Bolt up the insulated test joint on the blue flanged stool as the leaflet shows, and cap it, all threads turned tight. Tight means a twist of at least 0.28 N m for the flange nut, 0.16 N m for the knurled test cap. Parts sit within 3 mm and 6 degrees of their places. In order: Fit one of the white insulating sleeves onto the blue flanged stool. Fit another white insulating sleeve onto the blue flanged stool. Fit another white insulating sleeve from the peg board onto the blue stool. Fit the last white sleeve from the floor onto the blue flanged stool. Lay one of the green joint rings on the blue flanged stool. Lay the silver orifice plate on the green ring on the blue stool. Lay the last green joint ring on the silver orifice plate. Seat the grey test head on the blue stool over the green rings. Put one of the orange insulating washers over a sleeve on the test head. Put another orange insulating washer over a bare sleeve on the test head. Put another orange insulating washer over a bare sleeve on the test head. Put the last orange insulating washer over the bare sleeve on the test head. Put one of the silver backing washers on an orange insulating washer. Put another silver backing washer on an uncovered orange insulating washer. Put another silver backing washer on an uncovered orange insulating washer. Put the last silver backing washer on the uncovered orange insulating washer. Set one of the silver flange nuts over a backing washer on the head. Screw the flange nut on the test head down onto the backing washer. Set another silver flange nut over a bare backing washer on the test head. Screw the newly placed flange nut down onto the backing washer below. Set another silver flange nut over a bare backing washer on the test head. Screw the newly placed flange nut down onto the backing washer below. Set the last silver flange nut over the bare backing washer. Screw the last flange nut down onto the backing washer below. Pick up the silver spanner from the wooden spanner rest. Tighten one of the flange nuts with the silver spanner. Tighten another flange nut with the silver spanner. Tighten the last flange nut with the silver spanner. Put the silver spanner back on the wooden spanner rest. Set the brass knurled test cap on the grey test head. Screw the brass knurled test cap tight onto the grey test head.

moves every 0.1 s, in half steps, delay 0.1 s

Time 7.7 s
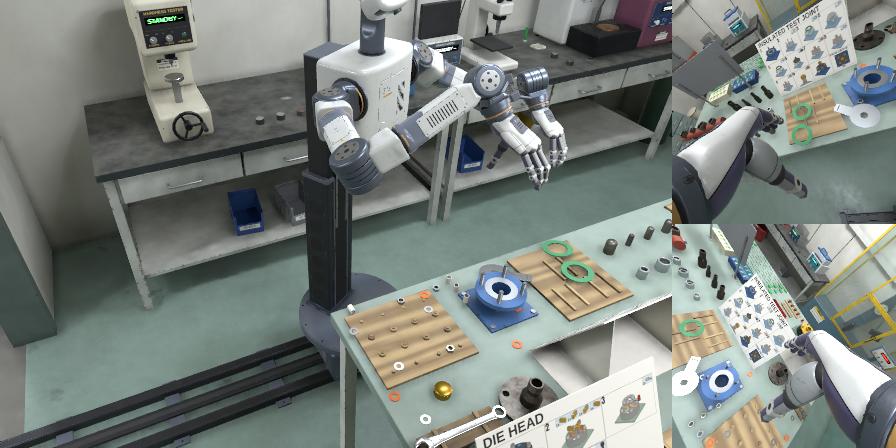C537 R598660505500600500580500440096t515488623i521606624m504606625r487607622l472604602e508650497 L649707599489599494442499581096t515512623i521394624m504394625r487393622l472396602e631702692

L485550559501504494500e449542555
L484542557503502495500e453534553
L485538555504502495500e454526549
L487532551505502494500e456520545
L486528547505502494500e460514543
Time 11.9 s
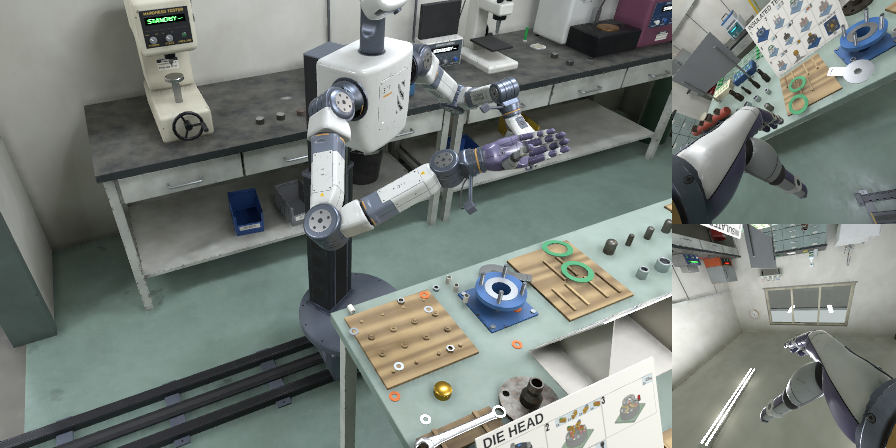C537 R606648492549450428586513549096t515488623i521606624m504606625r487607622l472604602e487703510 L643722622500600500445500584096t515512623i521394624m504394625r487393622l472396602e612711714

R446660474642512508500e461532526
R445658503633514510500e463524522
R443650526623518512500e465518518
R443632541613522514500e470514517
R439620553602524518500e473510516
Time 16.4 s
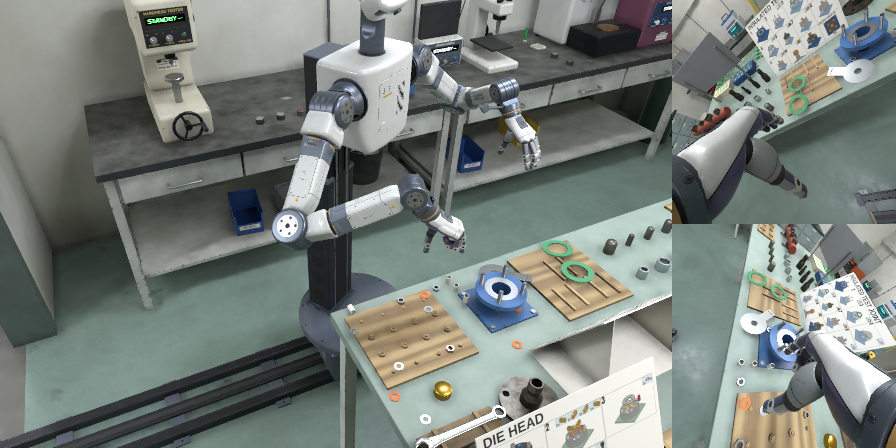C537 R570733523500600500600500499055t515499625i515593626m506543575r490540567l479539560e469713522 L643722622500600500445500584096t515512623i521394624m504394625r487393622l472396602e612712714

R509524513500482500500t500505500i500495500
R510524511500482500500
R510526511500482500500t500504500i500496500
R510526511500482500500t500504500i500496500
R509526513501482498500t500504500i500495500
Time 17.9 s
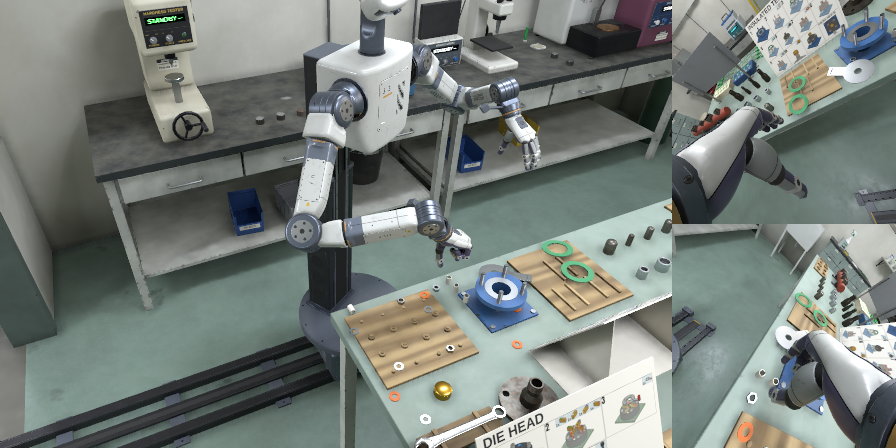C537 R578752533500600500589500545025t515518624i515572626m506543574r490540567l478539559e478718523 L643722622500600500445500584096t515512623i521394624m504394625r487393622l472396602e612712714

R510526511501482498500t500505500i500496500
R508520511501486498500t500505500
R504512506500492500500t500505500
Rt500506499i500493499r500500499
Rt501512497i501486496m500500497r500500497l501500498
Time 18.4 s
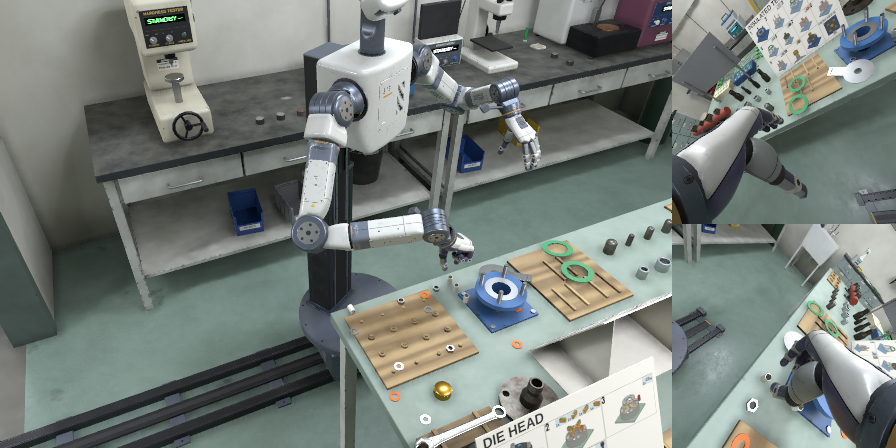C537 R580757535500600500584500555016t515525625i515568626m506543574r490540567l478539559e480719524 L643722622500600500445500584096t515512623i521394624m504394625r487393622l472396602e612712714

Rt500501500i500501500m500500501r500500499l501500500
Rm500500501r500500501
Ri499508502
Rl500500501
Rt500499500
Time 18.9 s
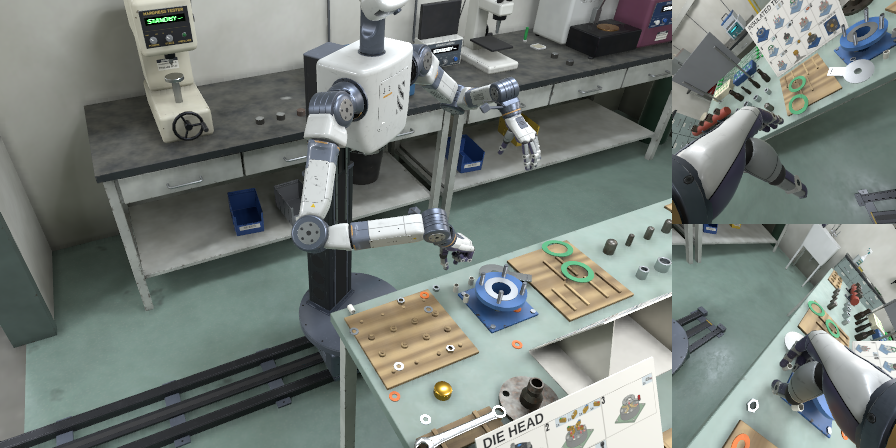C537 R580757535500600500584500555013t515527624i515567625m506543574r490540566l479539560e480719524 L643722622500600500445500584096t515512623i521394624m504394625r487393622l472396602e612712714

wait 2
R501500498500504500500
R503500495500508500500
R505500489500516500500
R508500484500524500500
R510500480500532500500
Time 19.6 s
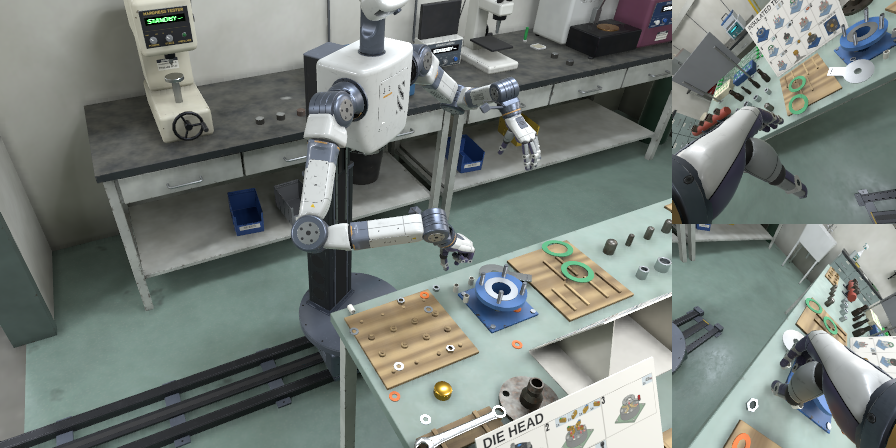C537 R580757534500600500587500548013t515527624i515567625m506543574r490540566l479539560e480719524 L643722622500600500445500584096t515512623i521394624m504394625r487393622l472396602e612712714

R513498477500536500500
R513498477500538500500
R511500477500538500500
R510500478498534499500
R510500480498530499500
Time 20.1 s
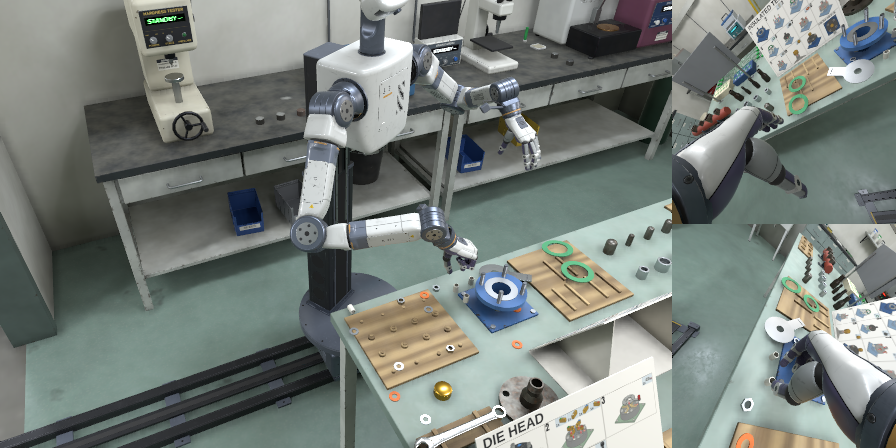C537 R583757529500600501597500523013t515527624i515567625m506543574r490540566l479539560e479721527 L643722622500600500445500584096t515512623i521394624m504394625r487393622l472396602e612712714

R506500487500522500500
R504502491500514500500
hold
R501500498
hold
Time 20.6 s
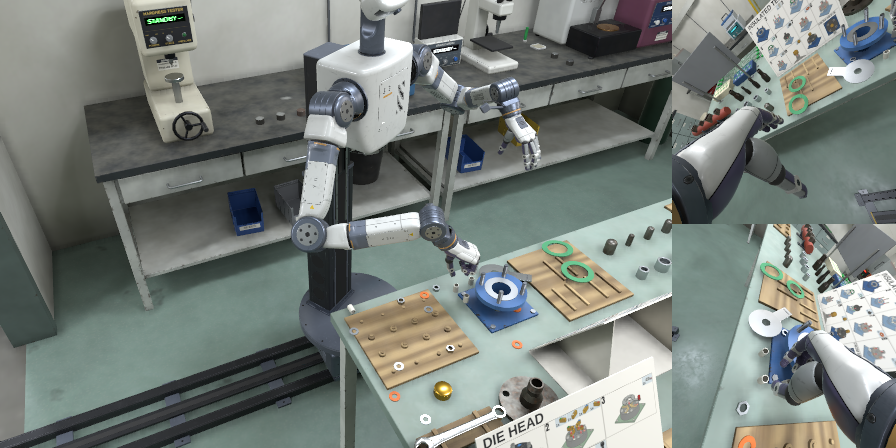C537 R584757526501600500600499506013t515527624i515567625m506543574r490540566l479539560e480723529 L643722622500600500445500584096t515512623i521394624m504394625r487393622l472396602e612712714

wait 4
R502516501499502502500
R502534501
R501554503
R502562501
R502558501e500516522
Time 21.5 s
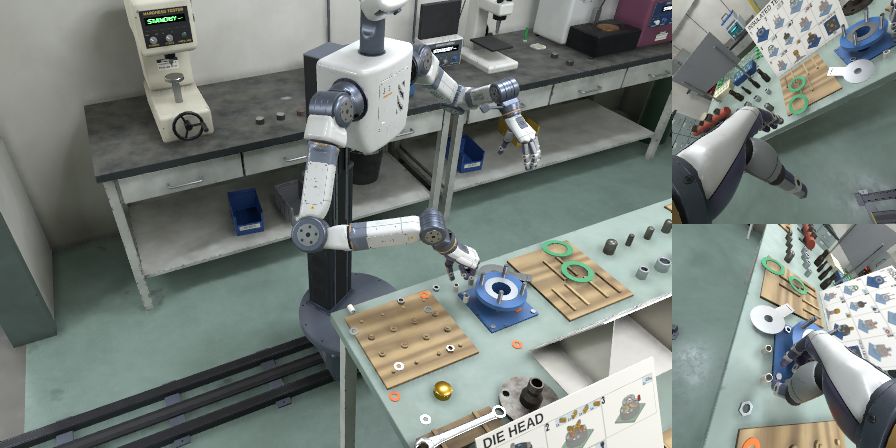C537 R584762526500600500600500505013t515527624i515567626m506543574r490540566l479539560e480724530 L643722622500600500445500584096t515512623i521394624m504394625r487393622l472396602e612712714

R502542501
R500522500
hold
hold
R500500500t500505500i500495500
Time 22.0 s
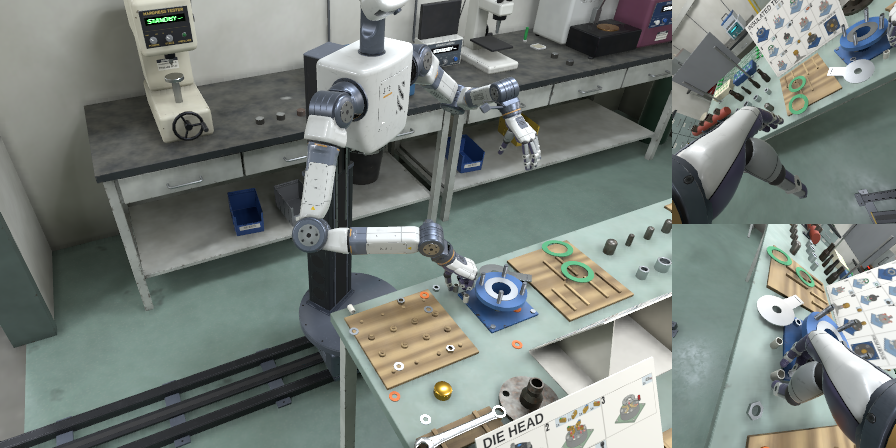C537 R585771526500600500600500505013t515527624i515567626m506543574r490540566l479539560e480727533 L643722622500600500445500584096t515512623i521394624m504394625r487393622l472396602e612712714

hold
Ri500494500
Rt500504500i501494500
Rt500504500i501494500
Rt500504500
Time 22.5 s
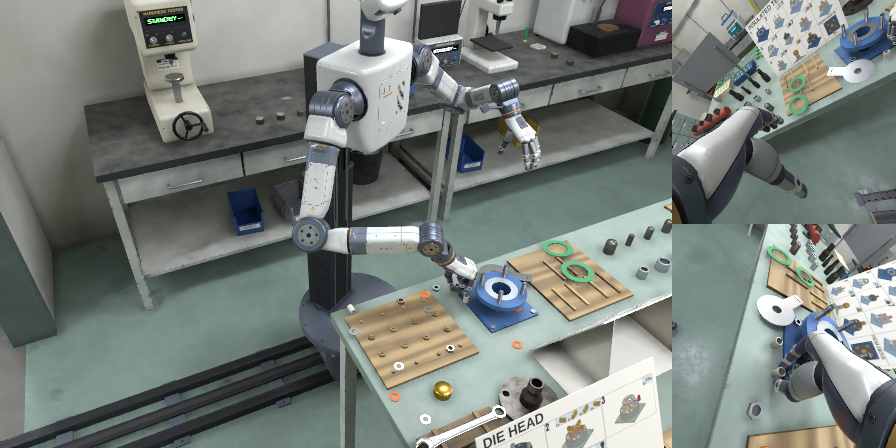C537 R585771526500600500600500505004t515532625i516559626m506543574r490540566l479539560e480727534 L643722622500600500445500584096t515512623i521394624m504394625r487393622l472396602e612712714

Rt500503499i500495498r500500499
Rt501507498i501492497m500500497r500500497l500500498
Rt501510497i502490496
Rt501511497m500500497r500500497l501500497
Rt501512497i501490497m500500497r500500497
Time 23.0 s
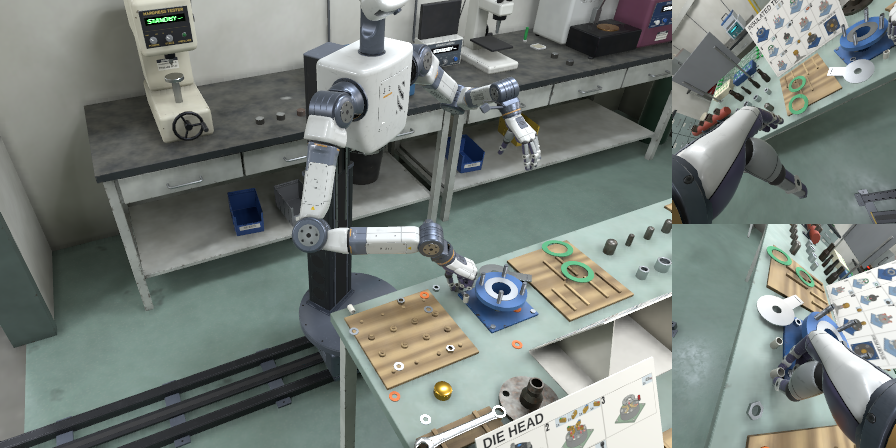C537 R585771526500600500600500505003t515533624i516557625m506544571r490540563l479539557e480727534 L643722622500600500445500584096t515512623i521394624m504394625r487393622l472396602e612712714

Ri501490497m500500497r500500497l501501498
Rt501512496m500500497r500500497l500500498
Ri502488496m500500497r500500497l500500498
R500490500m500500497l500500498
R500472500t501510497m500500497r500501497l500501498
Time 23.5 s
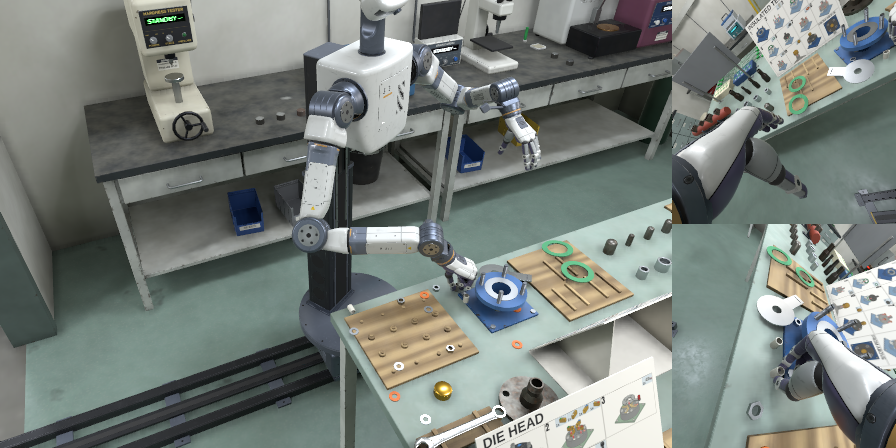C537 R585771526500600500600500505002t515534624i516558626m506544566r490540559l479540554e480727533 L643722622500600500445500584096t515512623i521394624m504394625r487393622l472396602e612712714

R501448498t501507498i502492497m500500497l500501498
R503426499t501504499i501495498m500501498
R509410495502498501500m500501500r499502500
R518400491502494501500m500500502r499501501l500500501
R530408479500492500500t500506498r500501502
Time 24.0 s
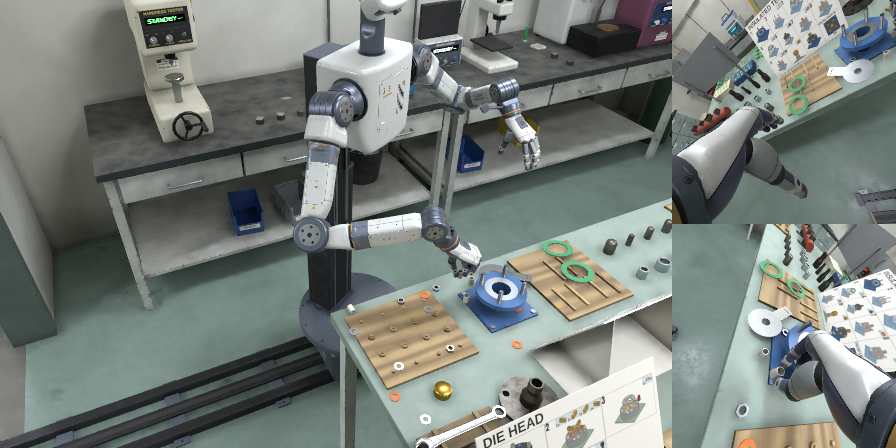C537 R586753525500600500600500507003t516533624i516558625m507545565r490542557l478541552e483723527 L643722622500600500445500584096t515512623i521394624m504394625r487393622l472396602e612712714

R549428468499490502500i501494499
R558456461499490502500
R556480462i501493498
R539496474500496500500
Rt501507498i501491497r500500499
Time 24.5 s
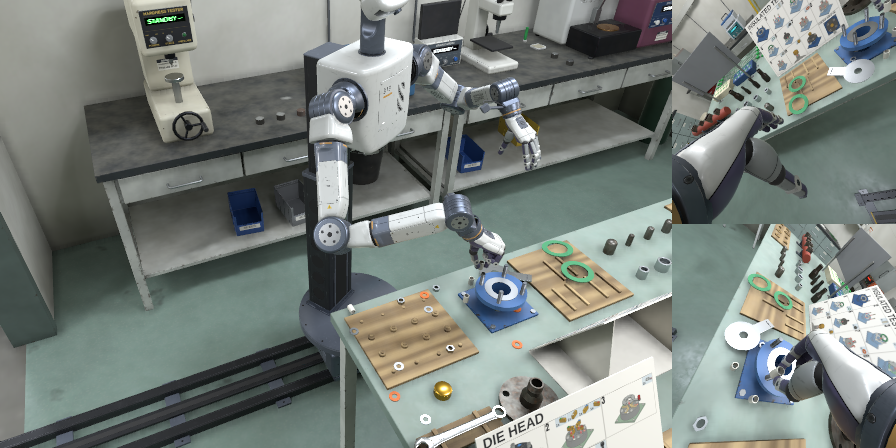C537 R598743517499600499599501513003t515533624i516558626m507544566r490542559l478541553e497718521 L643722622500600500445500584096t515512623i521394624m504394625r487393622l472396602e612712714

Rt501508498m500500499l500500499
Rm500500498r499501498l500501499
R500500500
Rt501505499i501495499
Rm500500501r500499501l501499501
